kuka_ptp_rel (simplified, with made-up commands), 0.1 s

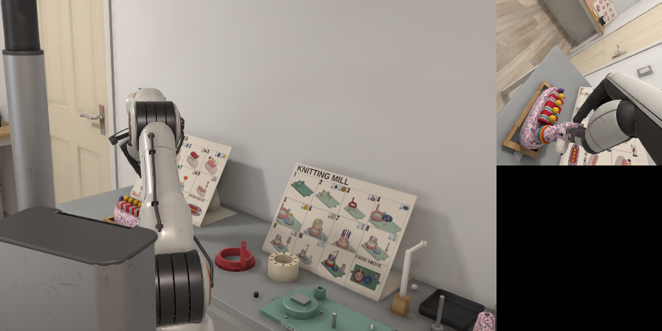R joints -37 47 53 -11 44 -43, 743 509 1035, 31 -16 -94, 48 88 1, 1, tips 21 51 177, 23 82 178, 9 63 94, -14 60 84, -31 57 76. Torso joints 520. Base. Camera -608 -402 1552, 89 36 -29, 39 -92 3

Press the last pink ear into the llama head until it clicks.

GRIP(0.1)
